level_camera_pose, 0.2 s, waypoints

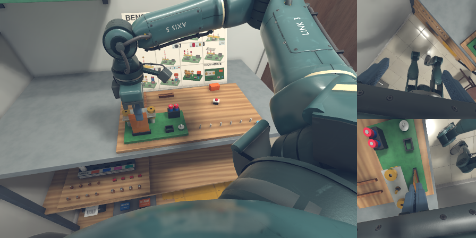R -113 330 335, 0 100 -1, 18 -1 -98, 2. L -360 101 68, 0 100 0, 76 0 65, 110. Base. Head -40 46. Camera 441, 0 72 70, 100 0 0
R472582334500600499518499402002 L410525267500600500576500565110 B500500500 E500500

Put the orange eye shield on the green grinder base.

R472584334500600499518499402000
